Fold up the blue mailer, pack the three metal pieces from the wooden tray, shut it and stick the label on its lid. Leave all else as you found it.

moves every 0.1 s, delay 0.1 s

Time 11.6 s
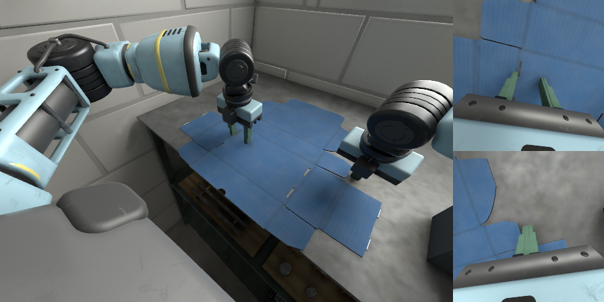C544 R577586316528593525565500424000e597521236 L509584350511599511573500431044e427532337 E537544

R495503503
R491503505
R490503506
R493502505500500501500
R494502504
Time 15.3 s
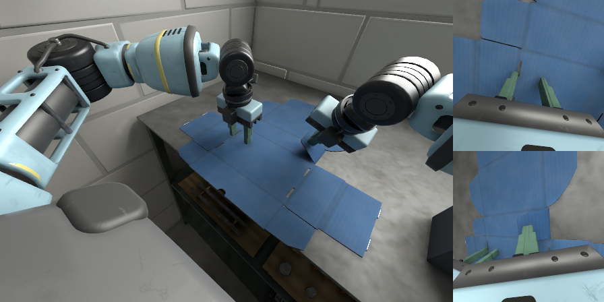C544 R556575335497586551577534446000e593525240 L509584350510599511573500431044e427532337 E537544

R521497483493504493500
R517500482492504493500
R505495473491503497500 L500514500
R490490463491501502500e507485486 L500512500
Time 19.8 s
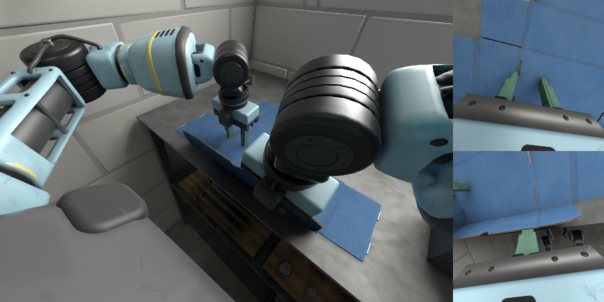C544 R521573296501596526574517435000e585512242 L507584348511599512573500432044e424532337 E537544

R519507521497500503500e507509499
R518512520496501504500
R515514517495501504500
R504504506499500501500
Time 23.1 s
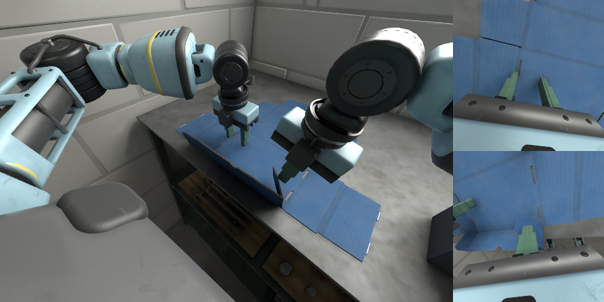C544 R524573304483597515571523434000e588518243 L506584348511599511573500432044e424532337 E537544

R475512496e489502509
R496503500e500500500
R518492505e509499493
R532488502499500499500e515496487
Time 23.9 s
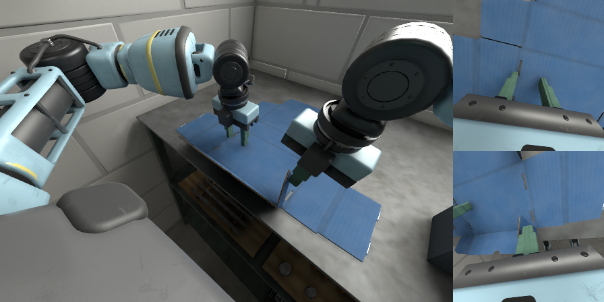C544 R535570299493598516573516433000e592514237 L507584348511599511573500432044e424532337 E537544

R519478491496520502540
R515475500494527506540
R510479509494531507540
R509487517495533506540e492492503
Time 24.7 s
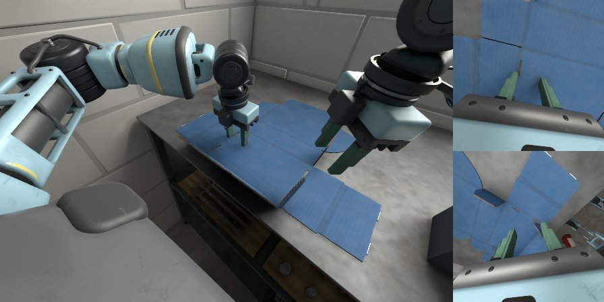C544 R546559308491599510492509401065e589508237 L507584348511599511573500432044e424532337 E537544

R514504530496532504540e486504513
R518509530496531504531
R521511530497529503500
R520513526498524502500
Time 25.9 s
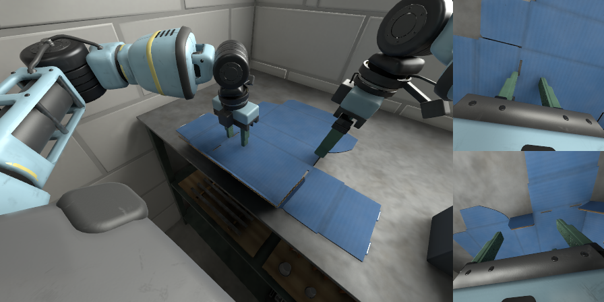C544 R558571326489599509433500426110e582518247 L507584348511599511573500432044e424532337 E537544

R499526500e504505499
R497513498e504503498
R496501496
R494491494
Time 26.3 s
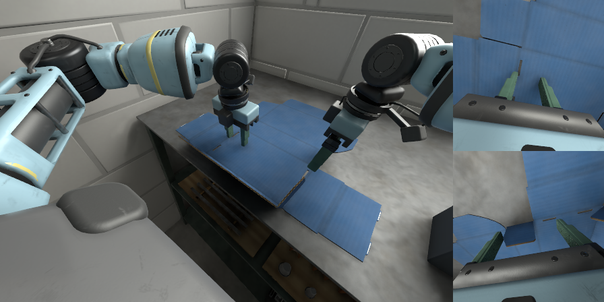C544 R557576324489599510432500426110e583519246 L506584347511599511573500432044e424532337 E537544

R492489493
R489487491497499502500
R487485488494499505500
R485485486493499506500
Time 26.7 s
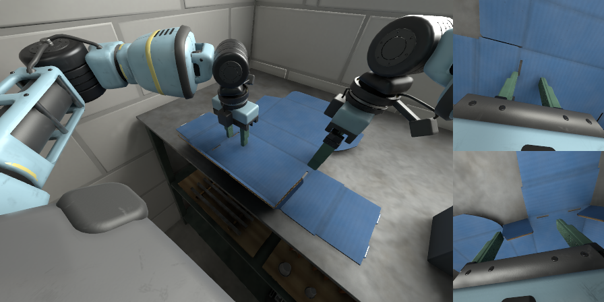C544 R554570321487599507432497426110e584515244 L506584347511599511572500431044e423532337 E537544

R483487484492499506500
R481492483493499506500
R481495483494499505500
R483500484496499503500
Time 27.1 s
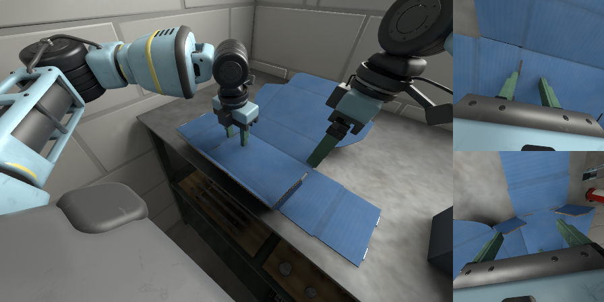C544 R548564314481598501433488427110e585513242 L506584347511599511572500431044e424532337 E537544

R485503486e503495496
R490505492 L498517500
R495505497
hold
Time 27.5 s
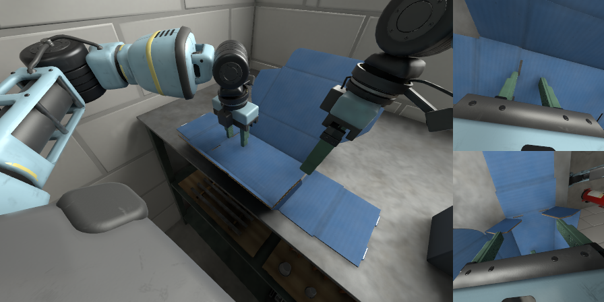C544 R544563311481598501433488426110e586511241 L506584347511599511572500431044e424532337 E537544

hold
R494508496501501499500
R489510491503502496500
R487510488500502498500
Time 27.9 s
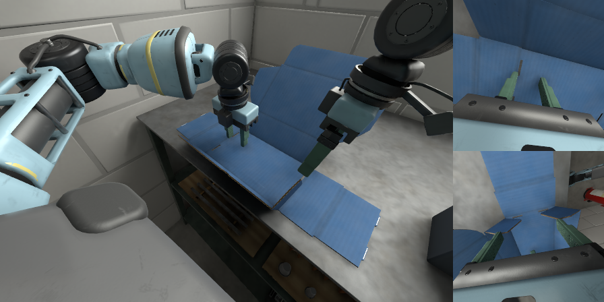C544 R542564309485599505432493427110e586509239 L506584347511599511572500431044e423532337 E537544

R487508489497501502500
R488508489494500505500
R488508489494500506497
R492511493498500501500
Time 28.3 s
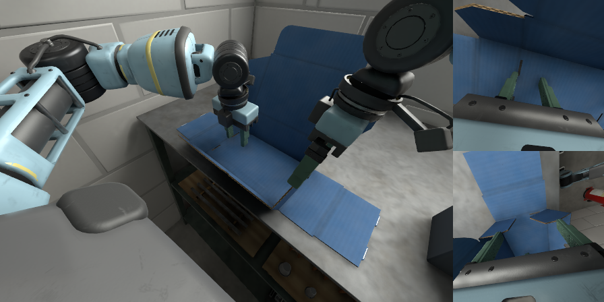C544 R537566304482598502432489428107e588509238 L506584347511599511572500431044e424532337 E537544

R497512499503500496500e498494498
R501511503e498496499
R503510504498500501483e500505503
R503511505496500503500e500508505
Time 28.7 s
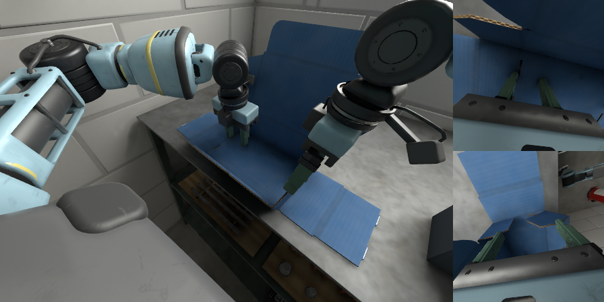C544 R537567304486599506431494428100e587507238 L507584348511599511572500431044e424532337 E537544

R502512506496500503478e500509505
R503513507
R503513506499500500480
R503514505500500498500
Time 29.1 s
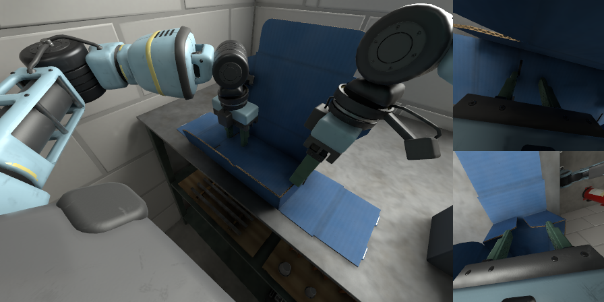C544 R538569305483598503431490428056e587509239 L506584347511599511572500431044e424532337 E537544

R502513504501500498486
R502514504
R500513502 L498515500499499502460
R499513501499500500500 L498504500499500502460
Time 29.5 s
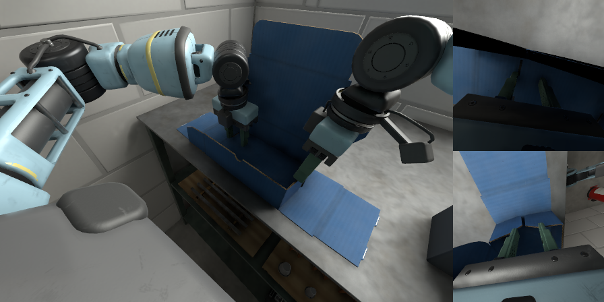C544 R539570306485599505431493428041e587509239 L506584348511599511572500431044e424532337 E537544

L495490502498501501460
L486475512495501498470e486492496
L479466519490502494500e474493493
L470472528485502490500e469502492
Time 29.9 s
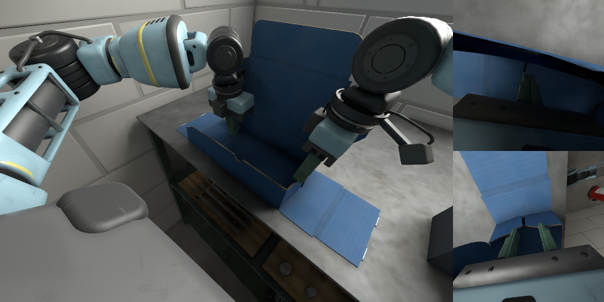C544 R539571306485599506431494428041e587509239 L501575351514599503570492429000e418530335 E537544

L466481535481502488500e473508493
L478490539482502489500
L493496540484501490500
L503502537485501491500
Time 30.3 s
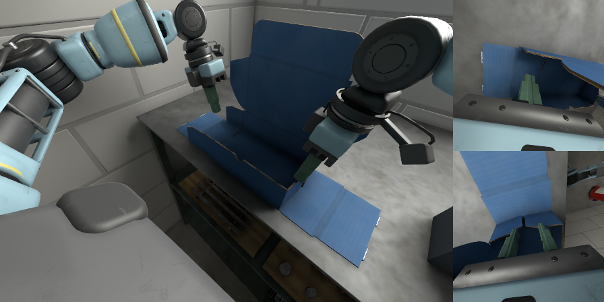C544 R539570306485599506430494428041e587509239 L492569364529594480565466432000e412533334 E537544

L509506530486500492500
L515508523487500493500
L518509520488500493500
L521509510486500491500
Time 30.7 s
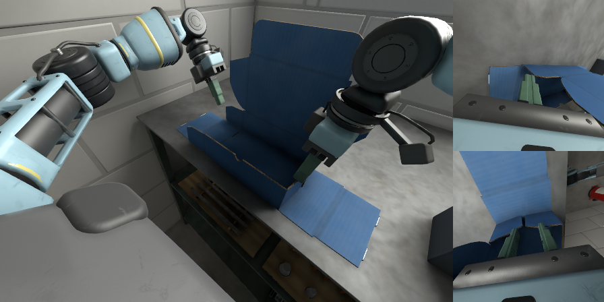C544 R539570306485599506430494428041e587509239 L497571377541581458558442443000e430537338 E537544

L525508495481499488500
L521505489482498490500
L510503494491499495500
hold
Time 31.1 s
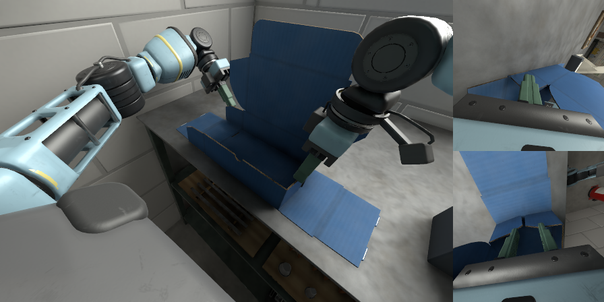C544 R538570306485599506430493428041e587509239 L504573375551564443550424458000e440543339 E537544

hold
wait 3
L501502502
hold
L501502501
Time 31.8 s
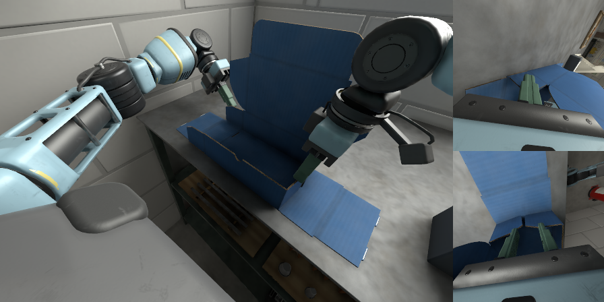C544 R539570306485599506430494428041e587509239 L505573375551565443550424458000e440543339 E537544

hold
hold
L495501494503500499500
L491501486506500499500e456498498
L487501483507500499500e453497495
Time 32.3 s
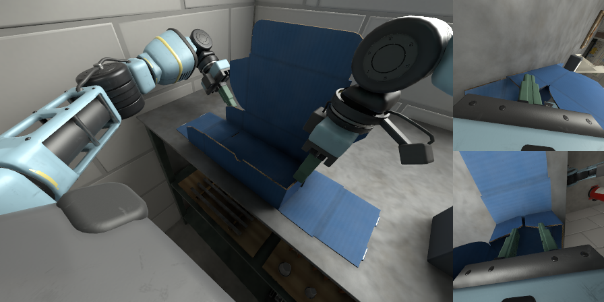C544 R538570306485599506431493428041e587509239 L503573373551566445549425456000e430543338 E537544

L491501480511500499500e454497492
L494501478515499499500e453497489
L498500475518499500500e460494489
L503500472521498503500
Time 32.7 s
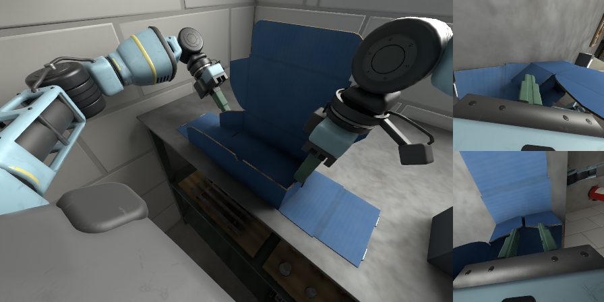C544 R539571306485599506431493428041e587509239 L500574364553573457549432445000e416542335 E537544

L509500471523497506500
L515500474524496507500
L522501478524495507500
L529502483522494505500
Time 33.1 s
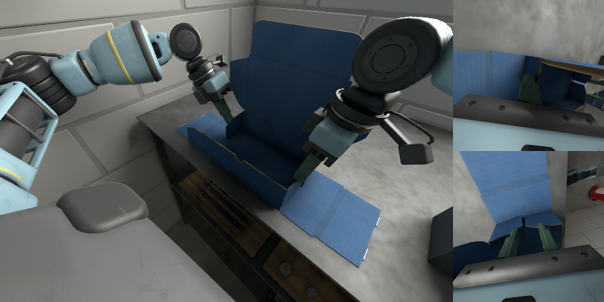C544 R539570306485599506430494428040e587509238 L503573353548587488557459429000e406538332 E537544

L531500492519494504500
R500512500 L531500501516494505500
L523500505510496504500e529491507
L499501501499500500500e499497499
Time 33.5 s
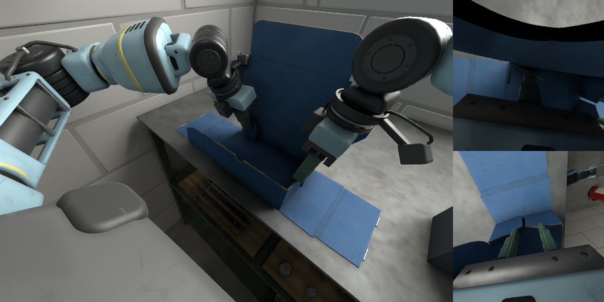C544 R538571306485599506431493428041e587509239 L515573349541590518566486426000e417534335 E537544

L477501498490503498500
R500512500 L468502502486504499500
L471501509486504501500
L476501515488502504500
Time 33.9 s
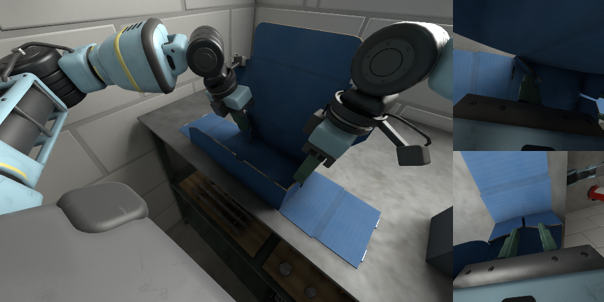C544 R539571306484599505431493428041e587510239 L508574350541591507563477426000e410536333 E537544

L475500519492500507500
L464496523497499511500
L451493523501498514500
L444496516503498514500
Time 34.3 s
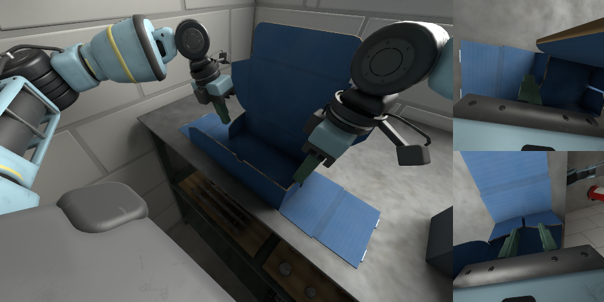C544 R538571306484599505431493428041e587510239 L494573358529596498566478428000e406536332 E537544

L445500503505498512500
L451502483506498509500
L462503467505498507500
L478504461504499505500
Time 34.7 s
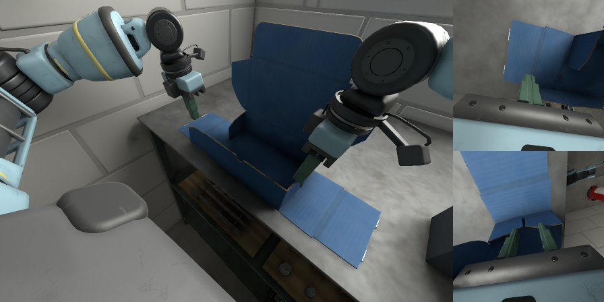C544 R539571306484599505431493428041e587510239 L471573355514599506570494429000e392537324 E537544

L495504463503500504500
L512504472e505495502
L520503482e512494508
L514502491e509496506
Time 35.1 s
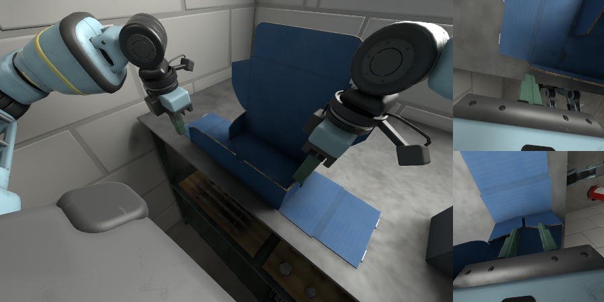C544 R539571306484599505431493428041e587510239 L470574342510599510571500430000e390537323 E537544

hold
hold
hold
L511501512
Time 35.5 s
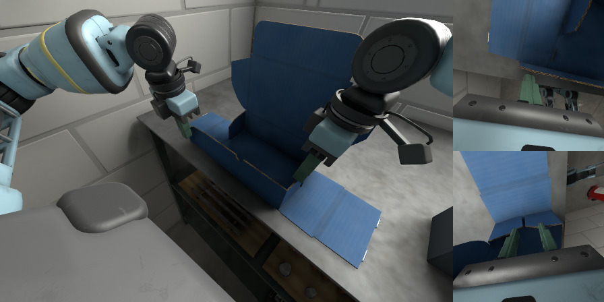C544 R538571306484599505431493428041e587510239 L473574339510599510571500429000e393535324 E537544

L521500522500501500500
L527501521
L529501514
L533501505499500501500e531491513
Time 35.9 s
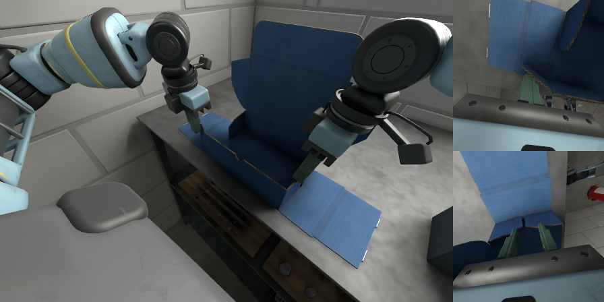C544 R538571306484599505431493428041e587510239 L481574346510599509570500429000e403534330 E537544

L535501496498500502500
L531500488497500504500
L525500483496500505500
L519501476495500504500
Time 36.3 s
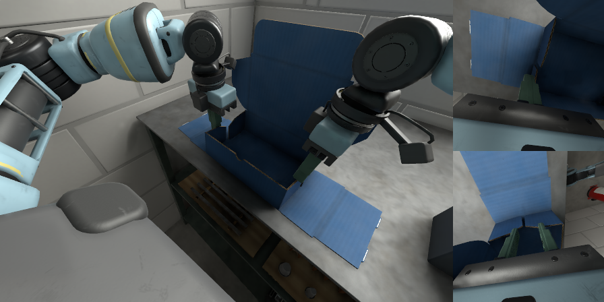C544 R538570306484599505431493428041e587509239 L493573344506600507570501429000e414530334 E537544

L511501472495500504500
L503501471494500505500
L498501477495500504500
L499501498499500501500
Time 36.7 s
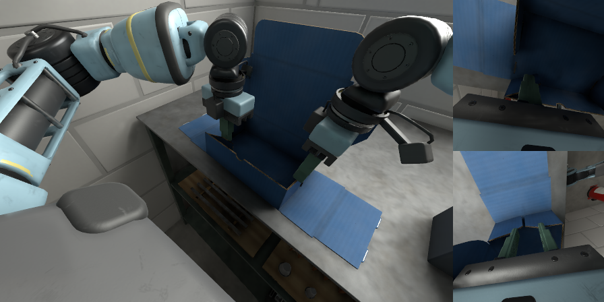C544 R538570306484599505431493428041e587509239 L498573333499600499570501429000e423529336 E537544

L502500519503500497500e496499499
L499500530504500495500e490501498
L492501531504500495500e484504497
L486502526504500496500e480505496
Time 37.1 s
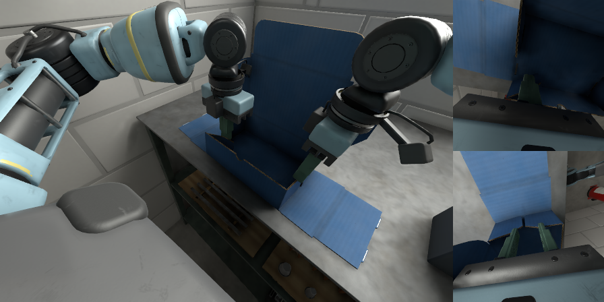C544 R538570306484599505431493428041e587509239 L498573337501600501570500429000e421529336 E537544

L482501524504500496500e477503494
L476503536505500496500
L470506551506498495500
L466508558512496489500
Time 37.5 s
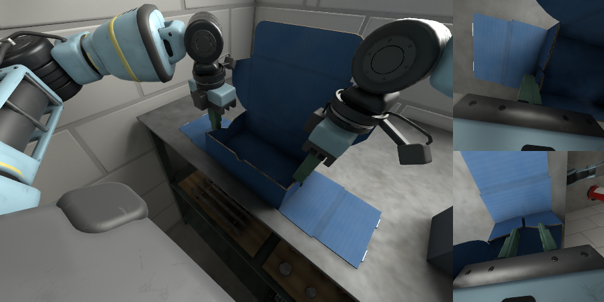C544 R538571306484599505431493428041e587510239 L490574350507599508570500429000e411532333 E537544

L464510556518494484500
L466512549519494483500
L473515540516496486500
L485519524510498492500
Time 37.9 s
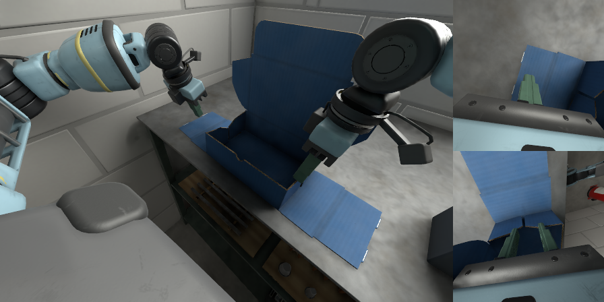C544 R539571306484599505431493428040e587510239 L474579375528590533576500435000e389540322 E537544

L496521509504499496500
L501514502
hold
hold
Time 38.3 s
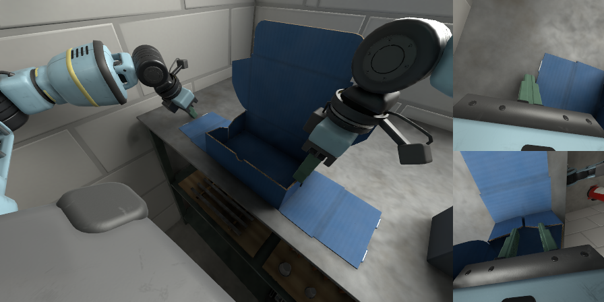C544 R538571306484599505431493428040e587510239 L471584379533586539577500436000e387542321 E537544

L505503499500500501500
L509502497
L510502496
L507501498
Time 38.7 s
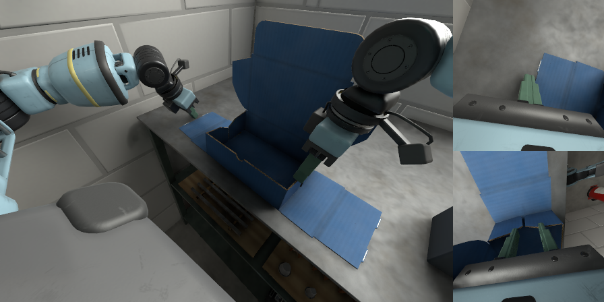C544 R539571306484599505431493428040e587510239 L473584379532586539577501436000e388542321 E537544

hold
L504500499
L505495498
L506489497
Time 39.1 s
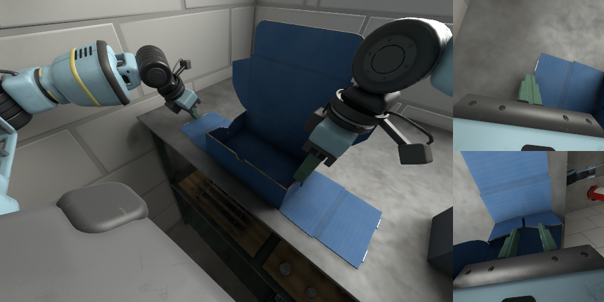C544 R539571306484599505431493428041e587510239 L473584378531587539577501436000e388541322 E537544

L507486496
L509484494499501499500
Re500504502 L511483491e504492503
L513483489498502498500
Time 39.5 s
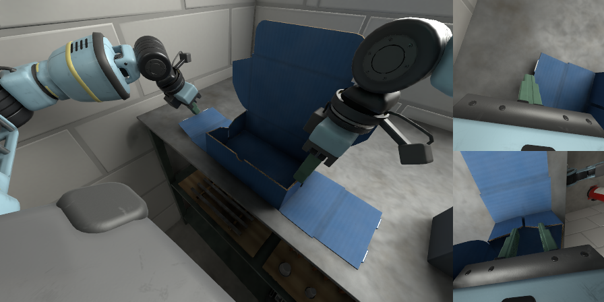C544 R539571306484599505430493429041e587510239 L474578377531587540577501437000e389541322 E537544

L514485488494505493500
L514491488489510488500
L513503489485513483500
L511513490483515482500
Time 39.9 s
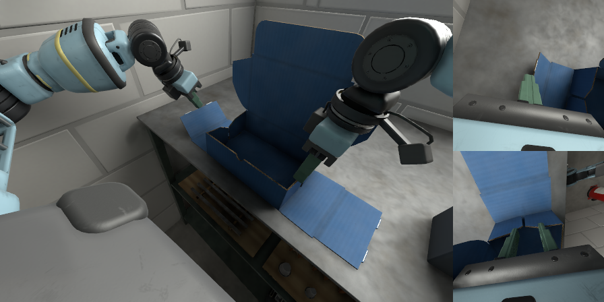C544 R539571306484599505430493429040e587509239 L479571373544585528570486430000e388539321 E537544

L509506493486518485500
L508494494490519489500
L510486492495512493500
L512481490
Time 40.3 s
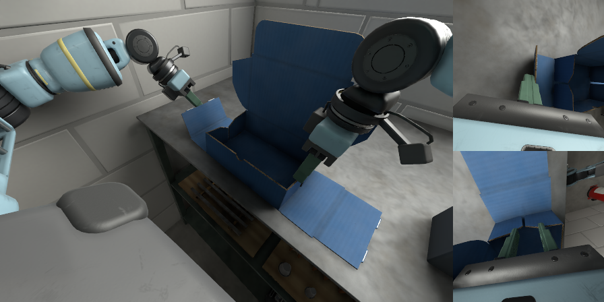C544 R538571306484599505431493428041e587509239 L482572370564577499546461421000e389541322 E537544

L512481489501500501500
L512483489502498502518
L514487488
L517490485500500501540
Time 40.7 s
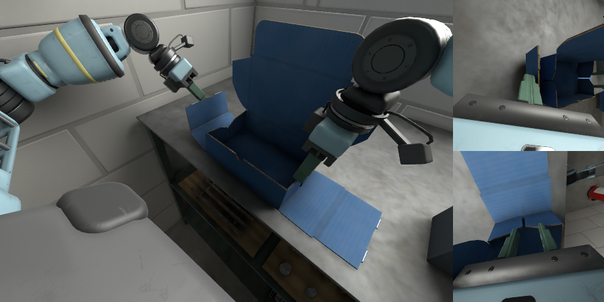C544 R538571306484599505431493428041e587509239 L487564365563577500547462420013e390539323 E537544

L519496482498502500540
Re500504502 L518501482497502498500e504497502
L511504488
hold
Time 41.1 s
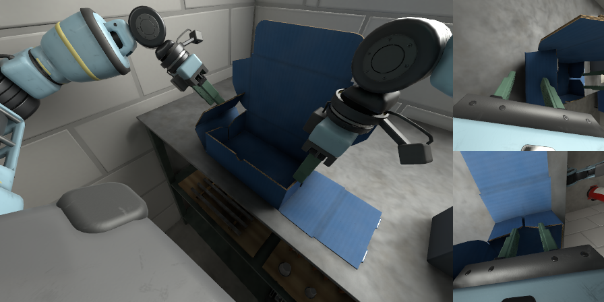C544 R538571306484599505431493428041e587509239 L494561358565576498545460420058e392537324 E537544

hold
hold
L504511496493507494513
L509517490487511489500
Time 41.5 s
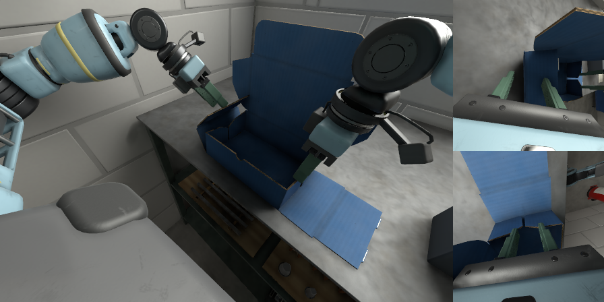C544 R538571306484599505431493428040e587509239 L495562357566575496543458420059e392538324 E537544

L515517485490508491500
L521512479498503498489
L522510477507496507500
Re500504502 L519510481514489515490e512487506
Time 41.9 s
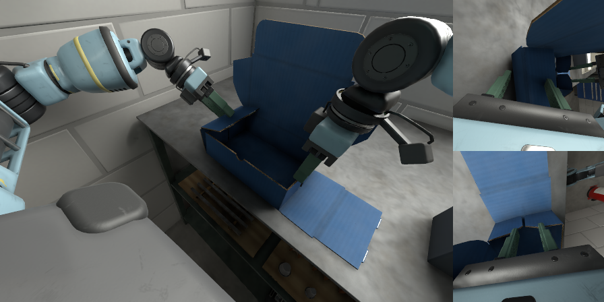C544 R539571306484599505431493428041e587509239 L502567349571569483533447422060e394540326 E537544

L512512489520484520500e519480509
L504515498524481523492e526480512
L500518500520484520500e526486512
L498520503514489514490e522492509
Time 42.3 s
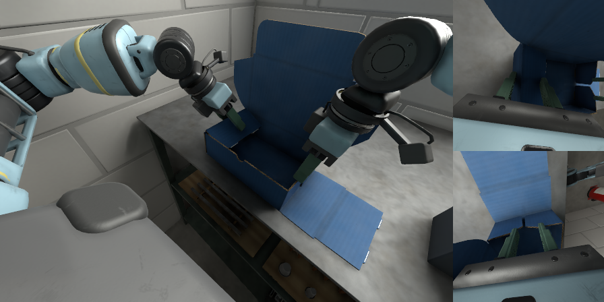C544 R539571306485599505431493428041e587509239 L505571346551584518559480422047e401534329 E537544

R500511500 L496519507507494509490
R500510500 L497518508501498504463
R501509500 L498514509
R500508500 L499513507
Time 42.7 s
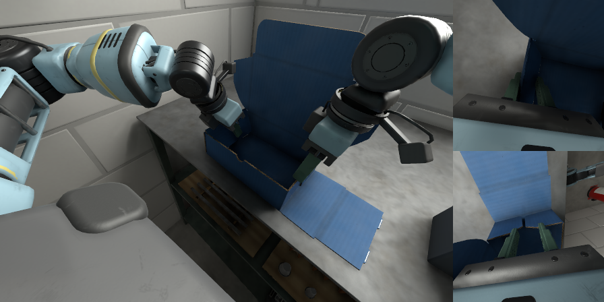C544 R538570306485599505431493428041e587509239 L503577349537586535569500428023e406532331 E537544

R500507500 L501514505
hold
L503511503499500501500
hold
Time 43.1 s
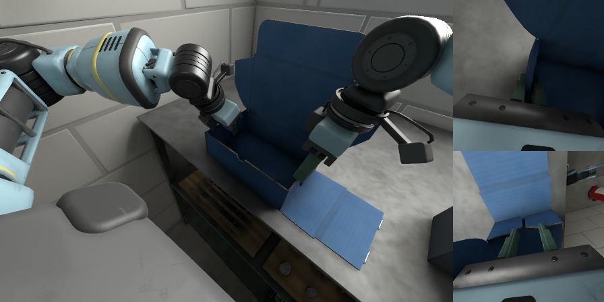C544 R539570306485599505431493428041e587509239 L503577350537586535569500428011e406533331 E537544

L503510502500500501497
L503512502
L502516503
L501519503
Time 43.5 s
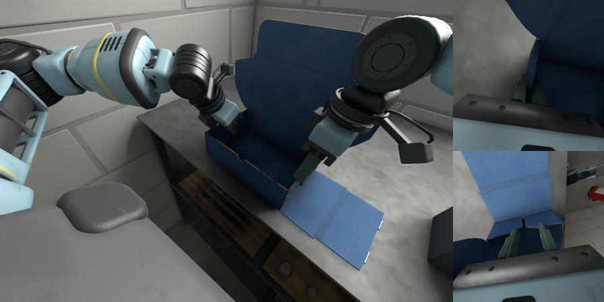C544 R539570306485599505431493428041e587509239 L503578350537586535569500428011e406533331 E537544

L501522503499500502508
L501522502499500502508
L500517502
L500516502
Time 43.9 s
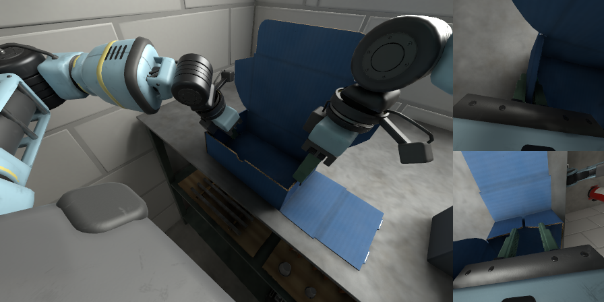C544 R538570306485599505431493428042e587509239 L503582350537586535569500428010e406534332 E537544

hold
hold
hold
hold
